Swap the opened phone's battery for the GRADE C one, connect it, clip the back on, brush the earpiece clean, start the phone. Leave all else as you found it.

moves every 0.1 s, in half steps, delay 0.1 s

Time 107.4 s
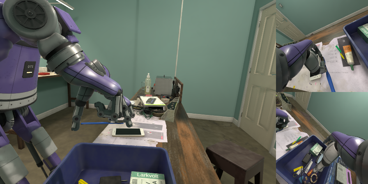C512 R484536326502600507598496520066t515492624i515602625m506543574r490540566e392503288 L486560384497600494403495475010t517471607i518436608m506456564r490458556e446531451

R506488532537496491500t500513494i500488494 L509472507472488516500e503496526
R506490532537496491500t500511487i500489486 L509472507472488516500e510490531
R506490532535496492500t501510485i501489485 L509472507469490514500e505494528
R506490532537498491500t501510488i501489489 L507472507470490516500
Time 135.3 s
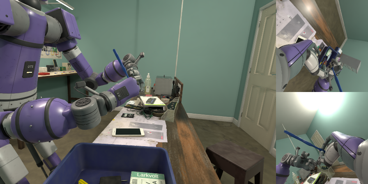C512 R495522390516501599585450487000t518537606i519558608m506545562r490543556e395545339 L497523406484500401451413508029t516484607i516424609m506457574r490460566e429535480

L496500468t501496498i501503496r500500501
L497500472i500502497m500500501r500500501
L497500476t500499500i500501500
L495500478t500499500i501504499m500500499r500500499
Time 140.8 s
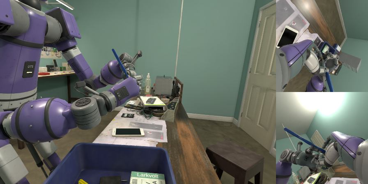C512 R495522390516501599585450487012t517528607i518566608m506544574r490540566e395545339 L494523387484500401451413508010t517471607i518437609m506455563r490458556e432538469

R484504407488500503500 L500508516509504495500
R486504417477502507500 L497514510519508490500
R487504431469502508500 L497518504526510485500
R489506445465502508500 L496522499530510484500
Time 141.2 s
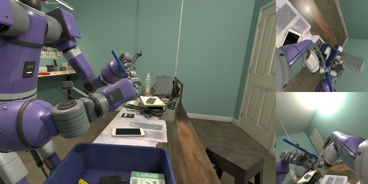C512 R492523373516509598587451490012t517528607i517566608m506544574r490540566e391541326 L494524390482507402448415503010t517471607i518437609m506455563r490458556e433536472

R490506453465504508500 L495524495532512484500
R490506455467504508500 L493526493534512484500
R490506455467502508500 L493526493532512484500
R492506455465502508500 L493524493532512482500
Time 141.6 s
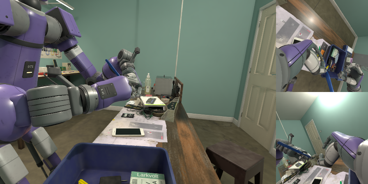C512 R490525361517535592589455500012t517528607i517566608m506544574r490540566e388532311 L493531389476532408437423489010t517471607i518437609m506455563r490458556e438533473

R490506455465504508500e490440439 L493524493532512482500
R490506455467504508500e491440445 L491524491532512484500
R490508455467502508500e494442450 L491524491532512484500
R493508457465502508500e497444458 L491524491532512484500
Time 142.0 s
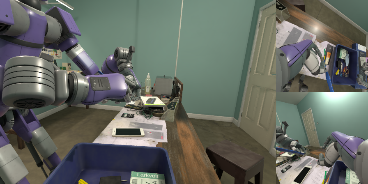C512 R488528351516558580592462509012t517528607i517566608m506544574r490540566e386520298 L491537388474556421427436478010t517471607i518437609m506455563r490458556e443530472

R493508457465502508500 L491526491534512482500
R491508457465502508500 L491524491532510482500
R491510457465504508500 L491526489532512484500
R493506459467504508500 L491526489532512484500
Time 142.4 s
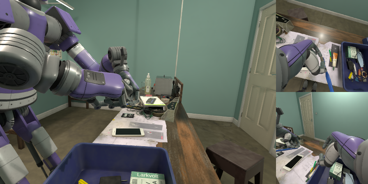C512 R486531341513578562595472516012t517528607i517566608m506544574r490540566e385509290 L489543387477576439417452471010t517471607i518437609m506455563r490458556e447527469

R491508459467502508500 L491528491532512484500
R491508457465502508500 L491526491532512484500
R491510457465504508500 L491528489532512482500
R493510459467504508500 L491528489532510482500
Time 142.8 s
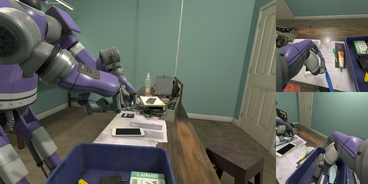C512 R484533331509591540596482519012t517528607i517566608m506544574r490540566e385500286 L487550386483591462410470470010t517471607i518437609m506455563r490458556e450525464

R493510457465502510500 L489528489532512484500
R493510457465502508500 L489528489532512484500
R493510459465504508500 L489530491532512484500
R491510461467504508500 L489526489530510484500
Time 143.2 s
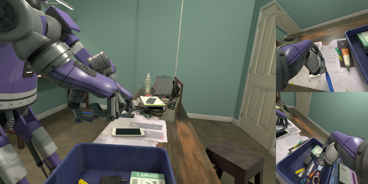C512 R482535321504599516598493520012t517528607i517566608m506544574r490540566e386496284 L486556384493599485404489473010t517471607i518437609m506455563r490458556e452524457

R495506474478502505500 L495516495519506490500
L498506498
hold
L500500500500500500500
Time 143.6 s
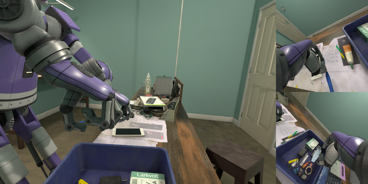C512 R481537314500600500598500519012t517528607i517566608m506544574r490540566e387495284 L485560384500600500403500477010t517471607i518437609m506455563r490458556e453524452

L502506498
L511530491
L522558483e497506488
L526572479e494506483
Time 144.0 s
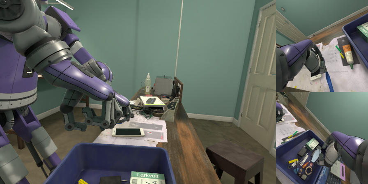C512 R481537315500600500598500519012t517528607i517566608m506544574r490540566e387495284 L486562383500600500403500477010t517471607i518437609m506455563r490458556e452524452

L526572479e491508479
L524564479
L520550481
L516536480
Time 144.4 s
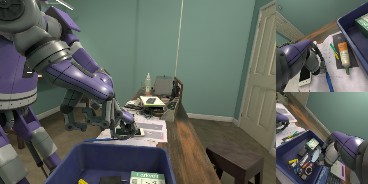C512 R481537315500600500598500519012t517528607i517566608m506544574r490540566e387495284 L491577378500600501403500477010t517471607i518437609m506455563r490458556e451526447

L514528480
L508522485
L505516489
L501508494
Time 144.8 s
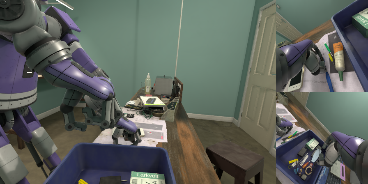C512 R481537315500600500598500519012t517528607i517566608m506544574r490540566e387495284 L494584375500600500403500477010t517471607i518437609m506455563r490458556e449526442

hold
hold
Lt500499499i500504498
Lt500501500i500501500
Li500499500
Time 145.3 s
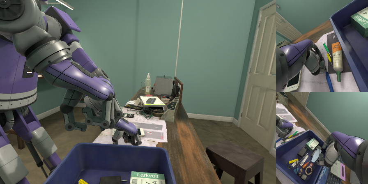C512 R481537315500600500598500519012t517528607i517566608m506544574r490540566e387495284 L494584374500600500403500477011t517471607i518437609m506455563r490458556e449526441

Lt500502500i500498500
Lt500502500i500497500
Lt500503500i500497500
Lt499506500i499494500m500501504r500501504
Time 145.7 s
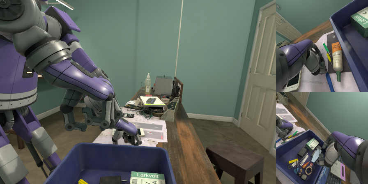C512 R481537315500600500598500519012t517528607i517566608m506544574r490540566e387495284 L494585374500600500403500477014t518474607i518434609m506455563r490458556e449527441

Lt499506500i499495499m500500506r500502506
Lm500500506r500502507
Lt500501499i500500499m500500506r500501506
Lt500499500m500501505
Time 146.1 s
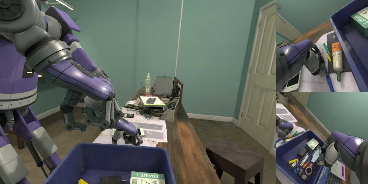C512 R481537315500600500598500519012t517528607i517566608m506544574r490540566e387495284 L494585374500600500403500477023t517480607i517429608m506456569r490460563e449527441

Lt500498500
Lt500497500m500500502r500500501
hold
hold
L498480502
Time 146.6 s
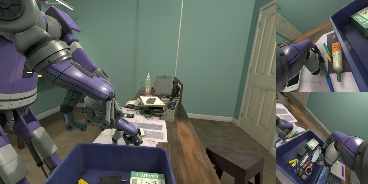C512 R481537315500600500598500519012t517528607i517566608m506544574r490540566e387495284 L494585374500600500403500477019t517477606i517430608m506456574r490460566e449527441

L493458505
L476434515e514490529
L463424523e514490535
L472448518
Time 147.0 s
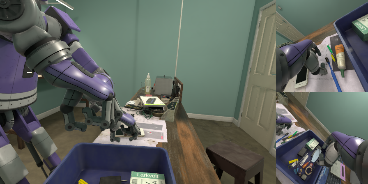C512 R481537315500600500598500519012t517528607i517566608m506544574r490540566e387495284 L490574376501600500403500477019t517477606i517430608m506456574r490460566e451526444

hold
hold
hold
L500500500
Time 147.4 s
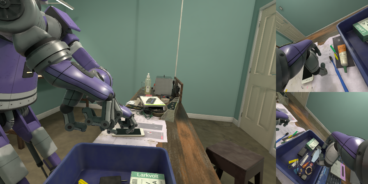C512 R481537315500600500598500519012t517528607i517566608m506544574r490540566e387495284 L488570377500600500403500477019t517477606i517430608m506456574r490460566e452525447

hold
L499484508500508500500t499506500i499494500
L499458522500524500500t498512505i498488505
L500452530500534500500t498515512i498484514
L501466528500538500500t499515516i499483516
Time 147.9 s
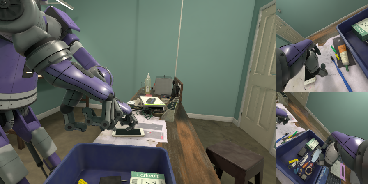C512 R481537315500600500598500519012t517528607i517566608m506544574r490540566e387495284 L488566379500600500401500485026t516482607i516424609m506456574r490460566e453524451

L501482524500538500500t499518513i500484511
L501490522500538500500t502512507
L499496522500538500500t501506502e507478560
L499498524500538500500t500502500
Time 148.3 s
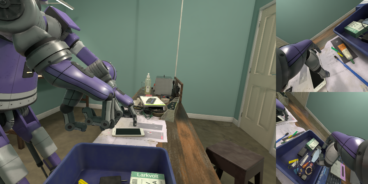C512 R481537315500600500598500519012t517528607i517566608m506544574r490540566e387495284 L488561385501600500401501512058t515503624i515403625m506456574r490460566e455520463

L501500522498538502500
L501500522498538500500
L501500522500536500500
L501500522500538500500
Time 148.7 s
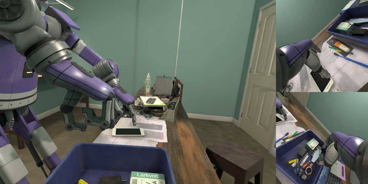C512 R481537315500600500598500519012t517528607i517566608m506544574r490540566e387495284 L488560390501600499408501540060t515504625i515402625m506456574r490460566e456516475

L500500520498538500500
L501500522498538500500
L501500522500538500500
L501500522500538500500e502466534
